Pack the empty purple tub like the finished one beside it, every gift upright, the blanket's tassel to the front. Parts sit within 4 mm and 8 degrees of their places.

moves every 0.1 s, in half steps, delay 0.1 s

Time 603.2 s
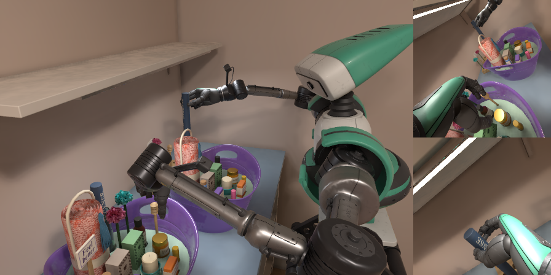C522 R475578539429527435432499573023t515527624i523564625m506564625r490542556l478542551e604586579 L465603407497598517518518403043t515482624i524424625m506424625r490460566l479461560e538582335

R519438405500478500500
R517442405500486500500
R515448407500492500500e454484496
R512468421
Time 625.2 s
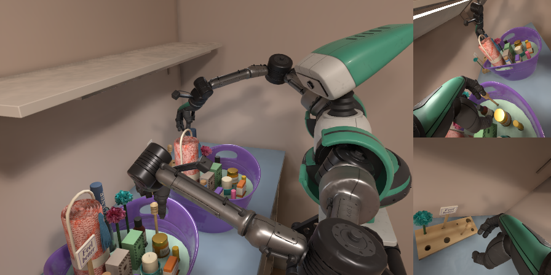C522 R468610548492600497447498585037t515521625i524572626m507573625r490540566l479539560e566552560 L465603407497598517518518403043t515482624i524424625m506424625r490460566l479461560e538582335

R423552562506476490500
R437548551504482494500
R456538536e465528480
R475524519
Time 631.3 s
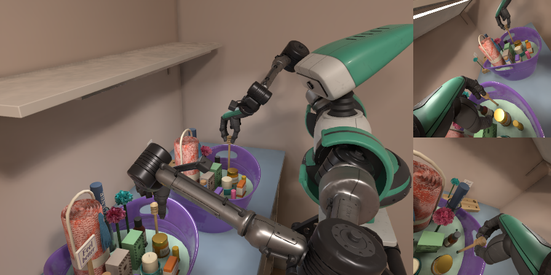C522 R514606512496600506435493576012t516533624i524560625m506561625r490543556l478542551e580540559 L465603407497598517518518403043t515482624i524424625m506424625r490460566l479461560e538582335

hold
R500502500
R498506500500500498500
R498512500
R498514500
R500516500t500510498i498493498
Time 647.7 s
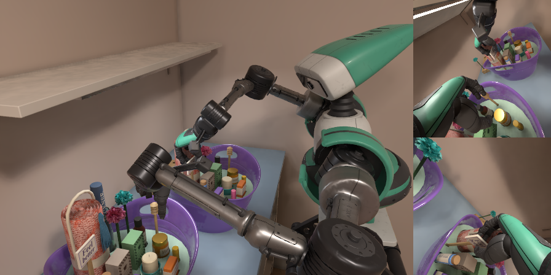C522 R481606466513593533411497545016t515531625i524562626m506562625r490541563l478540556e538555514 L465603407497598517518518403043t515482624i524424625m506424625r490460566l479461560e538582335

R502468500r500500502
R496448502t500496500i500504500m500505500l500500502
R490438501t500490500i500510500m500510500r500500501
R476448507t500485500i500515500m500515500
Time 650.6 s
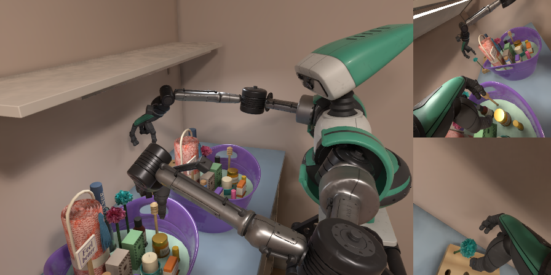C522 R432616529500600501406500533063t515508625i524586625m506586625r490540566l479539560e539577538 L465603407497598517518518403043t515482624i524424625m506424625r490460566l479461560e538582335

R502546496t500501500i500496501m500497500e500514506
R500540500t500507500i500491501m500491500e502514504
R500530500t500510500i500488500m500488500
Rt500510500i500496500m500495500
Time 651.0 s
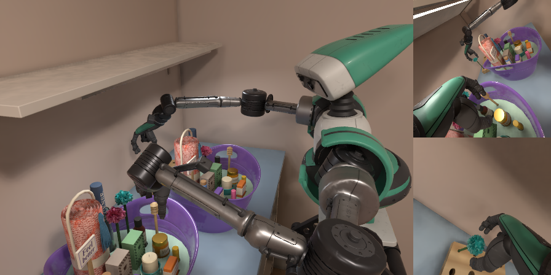C522 R432625528500600501406500533055t515511625i524580626m506581626r490540566l479539560e539581539 L465603407497598517518518403043t515482624i524424625m506424625r490460566l479461560e538582335

R502504500t500503500i500496500m500495500
Rt500499500i500498500m500499500
Rt501503499i499495499m500496499r500500499l500500499
R500500500t501509499i499494499m500495499r500500497l500500497
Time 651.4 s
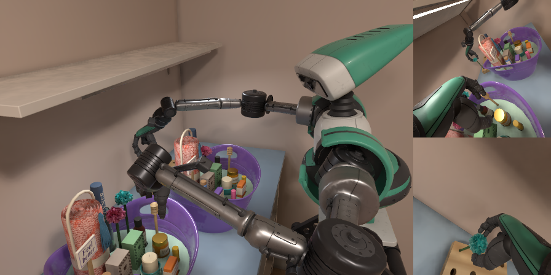C522 R433626528500600501406500533045t515515625i524576626m506576626r490540566l479539560e539581540 L465603407497598517518518403043t515482624i524424625m506424625r490460566l479461560e538582335

Rt501512498m500494498l501500497
Rm500496499r500500497
R500496500t500512498i500493499m500494499r500500497l501501497
R500486500m500493499
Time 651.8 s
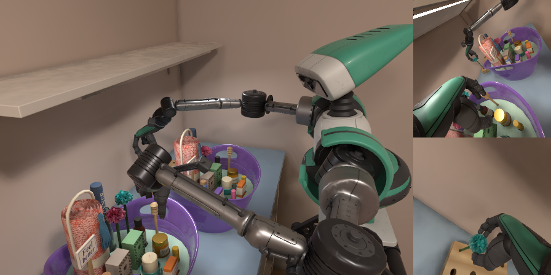C522 R433626528500600501406500533040t515518624i523574625m506573625r490540563l479539557e539581540 L465603407497598517518518403043t515482624i524424625m506424625r490460566l479461560e538582335

R500474500t500510499r500500497
R502462500t500507499i500495499m500495499r500500497l500500498
R502456500t500503500i500498500m500498500
R502460500t500502500i500499500r499501499l500501499
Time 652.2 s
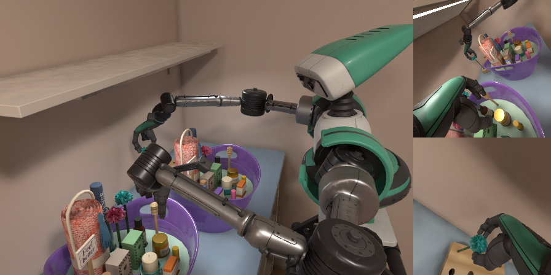C522 R433621528500600501406500533037t515519624i524571625m506571625r490540559l479540554e539579539 L465603407497598517518518403043t515482624i524424625m506424625r490460566l479461560e538582335

R500470500
R500484500t500501500m500499500r500501502l500500502
Rt500501500
Rr500500503l500499503
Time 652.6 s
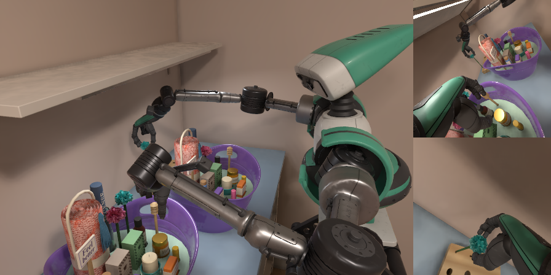C522 R433616528500600501406500533038t515518624i524571625m506572626r490541560l479540555e539577538 L465603407497598517518518403043t515482624i524424625m506424625r490460566l479461560e538582335

Rt500500499i499500500m500500499r500500503
Rl500500502
R512496501r500500502
R532492502i500499500l501500502
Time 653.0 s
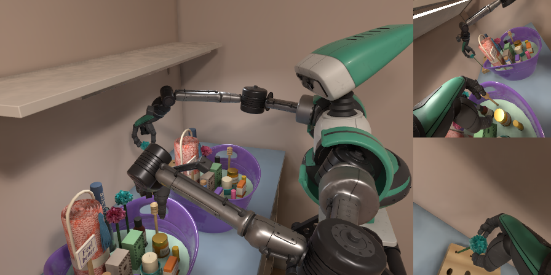C522 R433616528500600501406500533039t515517624i523572625m506572625r490541563l478540557e539577538 L465603407497598517518518403043t515482624i524424625m506424625r490460566l479461560e538582335

R560484507t500503500m500499500l501500501e543488568
R586476510t500505500i501498500m500498500r500500499l501500499e558484583
R601468513498500500500r500500498l500500498e570482586
R607464515e576486580
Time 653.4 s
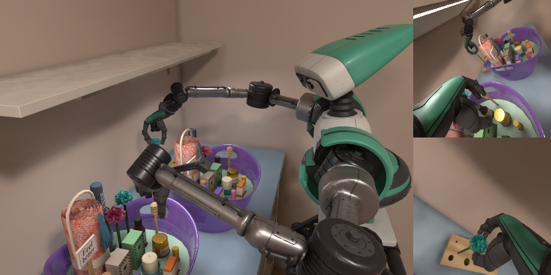C522 R446612530499600501406499533038t515518624i524571626m506572625r490541563l479540557e547575550 L465603407497598518518518403043t515482624i524424625m506424625r490460566l479461560e538582335

R605458519t500502500e575488568
R603454523i500499500e575486558
R595442527t500501500
R589432531t500501500m500499500r500500501l500500501
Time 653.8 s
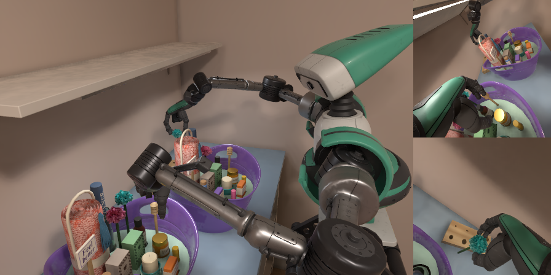C522 R469602534499600501406499533038t515518624i524571626m506571625r490541562l479540556e566571567 L465603407497598518518518403043t515482624i524424625m506424625r490460566l479461560e538582335

R577422522
R568410509500500496500t500501500r500500502
R557408483l501500501
R550412456e505458490
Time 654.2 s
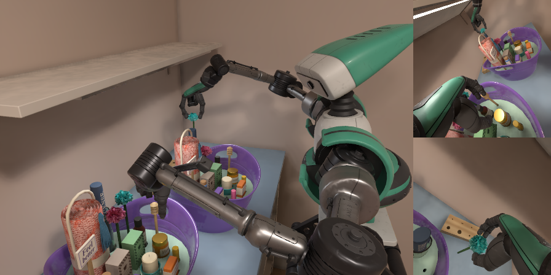C522 R482588537500600501406500533039t515517624i524571626m506571625r490541563l478540557e574568571 L465603407497598517518518403043t515482624i524424625m506424625r490460566l479461560e538582335

R543430434t500501500l500500501
R538456424500498496500
R532494428r500500501
R523532443
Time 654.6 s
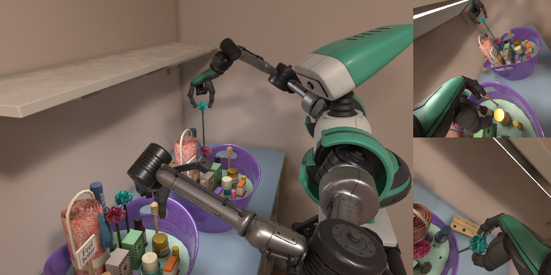C522 R490576524501600501406501533039t515517624i524571626m506571625r490541564l478539558e573561568 L465603406497598517518518403043t515482624i524424625m506424625r490460566l479461560e538582335

R514564463500500498500
R505586482e503524510
R502586494t501501500
R502566498500500500500
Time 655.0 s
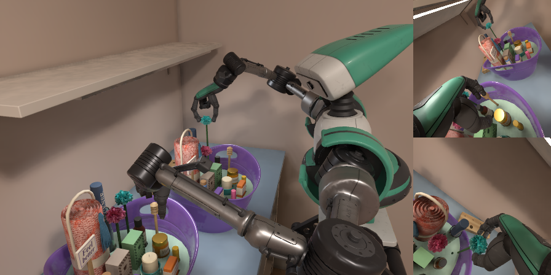C522 R493590517502600501406502533039t515517624i524571626m506571625r490541565l478540558e572564569 L465603407497598517518518403043t515482624i524424625m506424625r490460566l479461560e538582335

R502540500l501500501
Rt500501500
hold
R500498500
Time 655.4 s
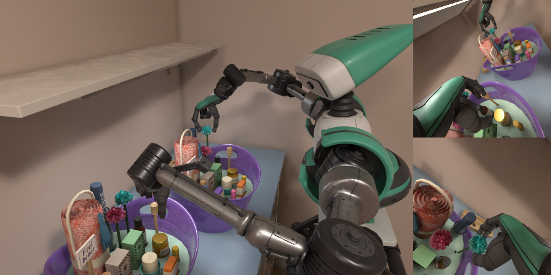C522 R493597517502600501406501533039t515517624i524571626m506571625r490541565l479540559e573567570 L465603407497598517518518403043t515482624i524424625m506424625r490460566l479461560e538582335

hold
R500500500
R504508500496500504500
R506514500494500508500
R506512502
R504504500498500502500
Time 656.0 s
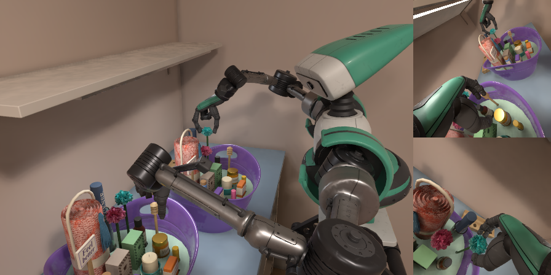C522 R493598517499600499406500533040t515517624i524571626m506571625r490541565l479540559e575569571 L465603406497598517518518403043t515482624i524424625m506424625r490460566l479461560e538582335

hold
hold
hold
R500498502
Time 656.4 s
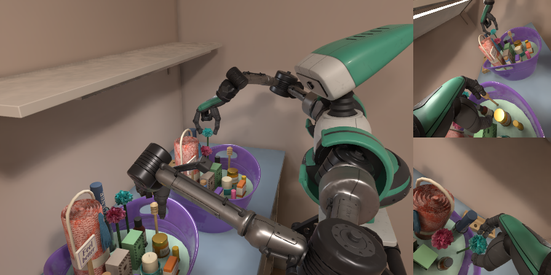C522 R494599517499600498406499533040t515517624i524571626m506571625r490541565l479540559e575569572 L465603406497598517518518403043t515482624i524424625m506424625r490460566l479461560e538582335

R500496502498500500500
R500502500
R500508500
R500514500
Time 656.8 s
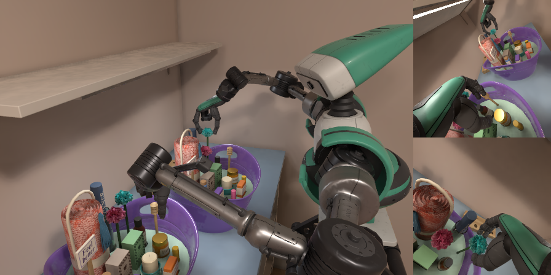C522 R494599517499600497406500533040t515517624i524571626m506571625r490541565l479540559e575569572 L465603407497598517518518403043t515482624i524424625m506424625r490460566l479461560e538582335

R500516500
hold
hold
hold
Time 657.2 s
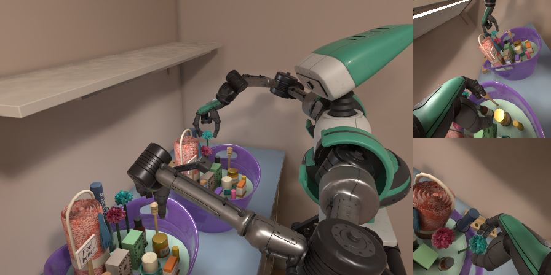C522 R493602517499600497406500533040t515517624i524571626m506571625r490541565l479540559e576570572 L465603407497598517518518403043t515482624i524424625m506424625r490460566l479461560e538582335

hold
hold
R500516500
R500532500
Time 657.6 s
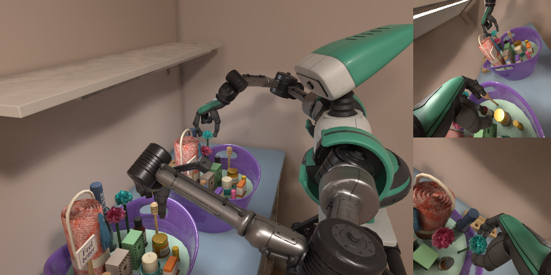C522 R493602517499600497406500533040t515516624i524571626m506571625r490541565l479540559e576570572 L465603407497598517518518403043t515482624i524424625m506424625r490460566l479461560e538582335

R500538500
R500528500
R502516500
hold
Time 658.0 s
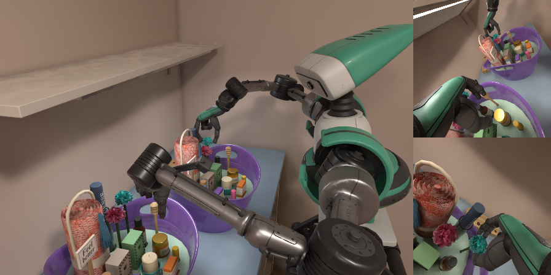C522 R493608517499600497406500533040t515516624i524571626m506571625r490541565l479540559e576573573 L465603407497598517518518403043t515482624i524424625m506424625r490460566l479461560e538582335

hold
hold
hold
hold
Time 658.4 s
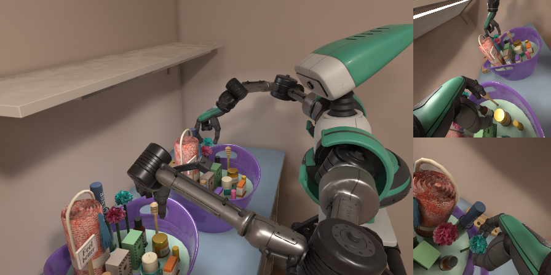C522 R494609517499600497406500533040t515516624i524571626m506571625r490541565l479540559e576573573 L465603407497598517518518403043t515482624i524424625m506424625r490460566l479461560e538582335

hold
hold
hold
hold
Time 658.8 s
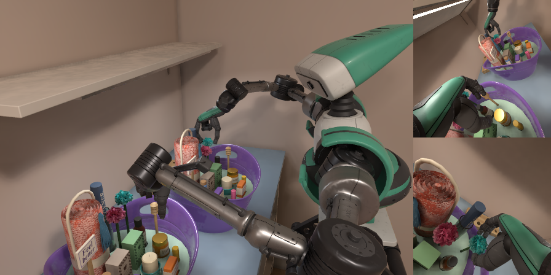C522 R494609517499600497406500533040t515516624i524571626m506571625r490541565l479540559e576573573 L465603407497598517518518403043t515482624i524424625m506424625r490460566l479461560e538582335

hold
hold
hold
hold
